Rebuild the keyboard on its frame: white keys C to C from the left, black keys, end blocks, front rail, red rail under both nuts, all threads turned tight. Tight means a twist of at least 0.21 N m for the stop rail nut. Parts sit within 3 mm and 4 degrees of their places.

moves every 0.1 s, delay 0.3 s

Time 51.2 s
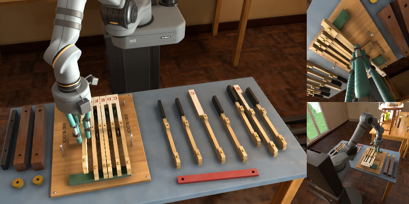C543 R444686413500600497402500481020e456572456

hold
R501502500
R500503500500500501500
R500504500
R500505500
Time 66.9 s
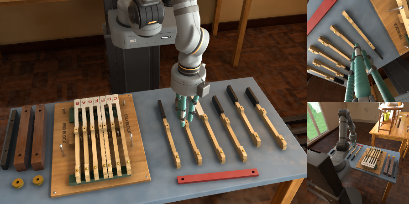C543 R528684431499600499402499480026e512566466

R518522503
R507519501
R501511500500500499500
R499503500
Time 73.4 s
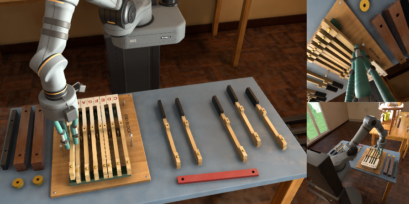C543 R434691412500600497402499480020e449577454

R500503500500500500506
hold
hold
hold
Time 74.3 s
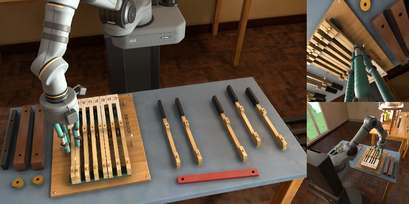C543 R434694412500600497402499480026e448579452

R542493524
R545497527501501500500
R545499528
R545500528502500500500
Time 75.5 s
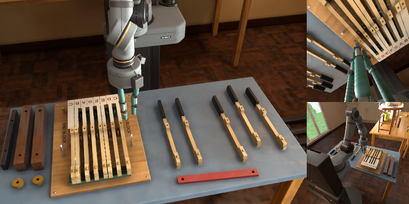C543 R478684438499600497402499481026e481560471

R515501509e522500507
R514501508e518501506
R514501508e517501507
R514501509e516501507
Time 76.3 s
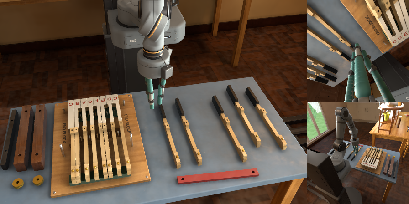C543 R501685452500600499402500481026e501559480

R502512502
hold
hold
hold
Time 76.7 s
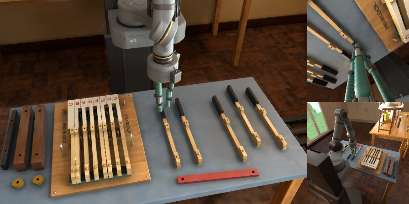C543 R508692456500600499402500481026e508564475

R499507500500501501500
R499514500e503511491
R500514500e502511492
R500510500e501509495
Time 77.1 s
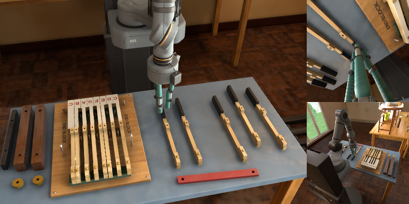C543 R508694456500600499402500481026e508565475

R500505499
hold
R500500501
R500500501500500500486
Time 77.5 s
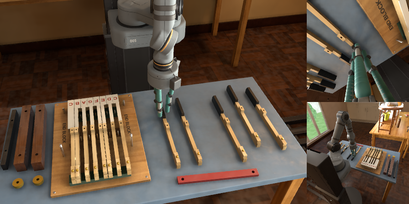C543 R508700456499600499402499482026e509569471

hold
hold
hold
hold
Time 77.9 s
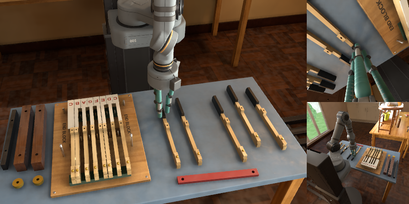C543 R508700456499600499402499482026e509570471

hold
hold
hold
R500488499e502492514
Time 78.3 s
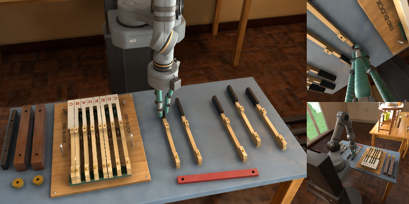C543 R508700456499600499402499482017e509570471

R499474499e504484530
R497461499e505479542
R492456498e502480541
R478463494e492485526
R462475489e482492508
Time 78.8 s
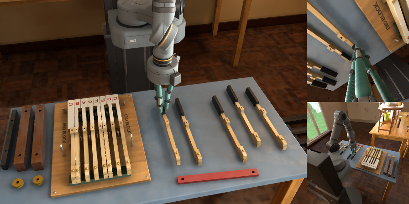C543 R507692456500600499402499482017e509566477

R452488487
R449497486
R449500486
R450501487500499500500
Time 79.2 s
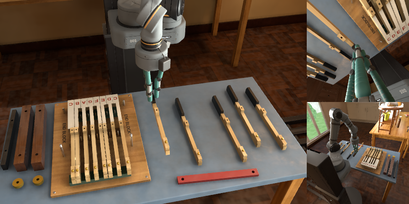C543 R496678453499600499402499482017e506559490

R456504489
R464508491
R479513494
R491515497
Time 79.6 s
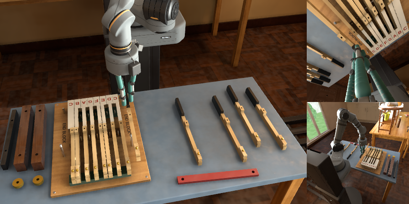C543 R474678447500600500402500481017e493561482

R498510499
hold
hold
hold
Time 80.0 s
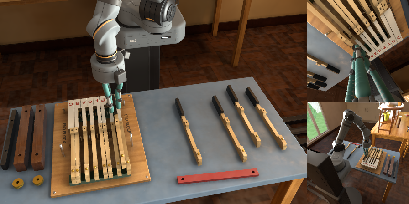C543 R466684445500600500402500481017e484564476

hold
R499500501499500502500
R499500501499500503500
R500502501
R500505500
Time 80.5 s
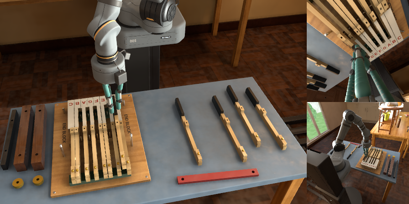C543 R466684445499600500402499481017e484564476

R500506500
R500505500
R500505500
R500506500
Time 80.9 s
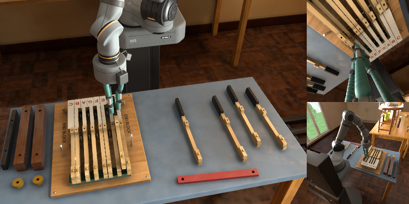C543 R466685445497600499402497481017e485565476

R500506500
R500505500
R500505500
R500505500
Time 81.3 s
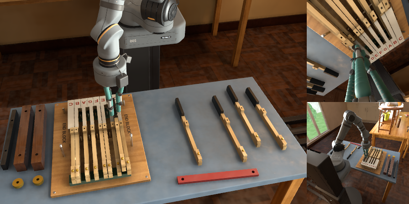C543 R466688445497600499402497481017e484566474

R500506500
R500506501
R500505500500500500510
R500503500500500500506
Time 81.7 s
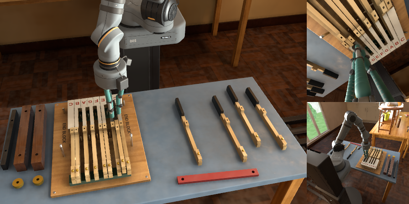C543 R466690445497600499402497481017e483567473

hold
hold
hold
hold
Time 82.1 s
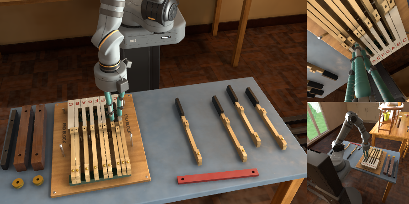C543 R466692445497600499402497481025e483568471

R501488500
R505478501
R521480505
R538488509
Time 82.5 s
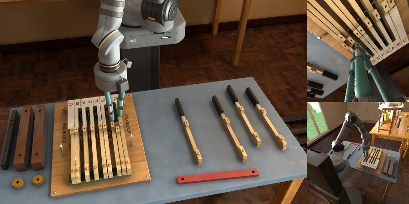C543 R466692445497600499402497481023e483568471

R547495510
R549498511501500499500
R550500512
R549500512
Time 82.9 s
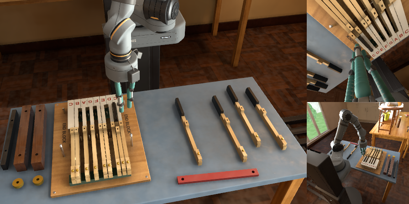C543 R474685447497600499402497481024e491563478

R550500511500500499500
R549500511
R549502511500500498500
R547505511
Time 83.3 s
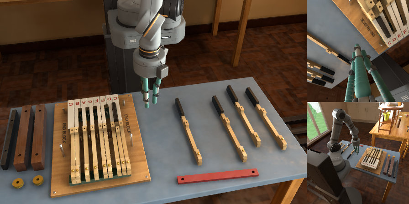C543 R499684453498600499402497481023e505562484

R538513509e523508502
R527520507
R514521504
R505517500
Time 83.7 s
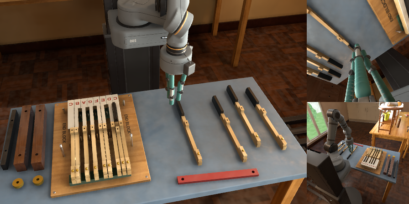C543 R520686458499600499402499481023e517562488

R501510500
hold
hold
hold
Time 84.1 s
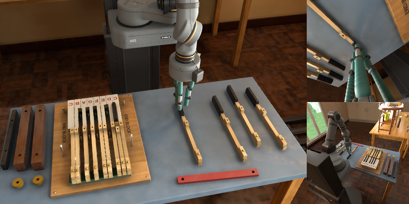C543 R525694459499600499402499481023e523567484

R499506499
R498513499
R498514500
R499510500
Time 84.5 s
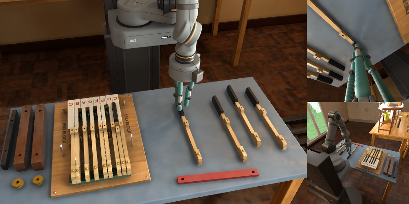C543 R525695459500600499402499481023e522567484

R500505501
hold
R500500500
R500500500500500500489
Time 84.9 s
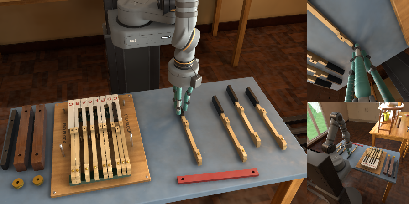C543 R525700459500600499402500481024e522571479

hold
hold
hold
hold
R500500500501500501494
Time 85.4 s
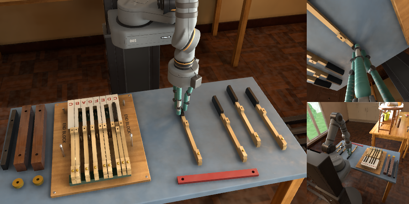C543 R525700459500600499402500481019e523571479

hold
R500500499500500500500
hold
R500500500
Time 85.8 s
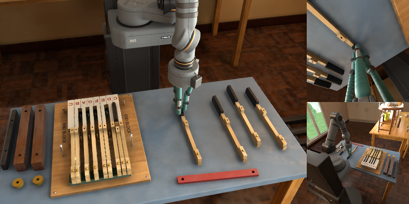C543 R525700459500600499402499481018e523571479

hold
R500497500
R500487500
R500474500
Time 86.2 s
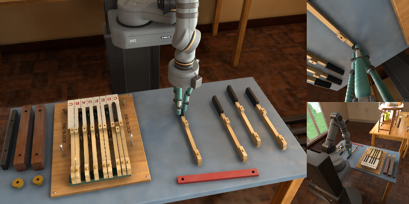C543 R525700459499600500402499481017e523571479

R497462499
R492456498
R477463494
R461475491
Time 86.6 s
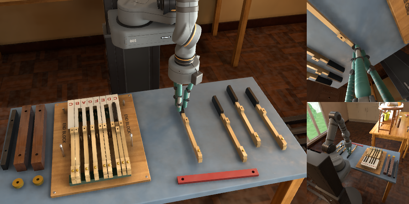C543 R525694459499600499402499481017e522567483

R451487488
R448496488501500500500
R447500488
R448501487
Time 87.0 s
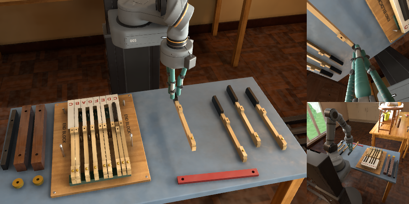C543 R518680458499600499402499481017e515559493

R447500487
R448500488
R448500488
R449501488500500501500
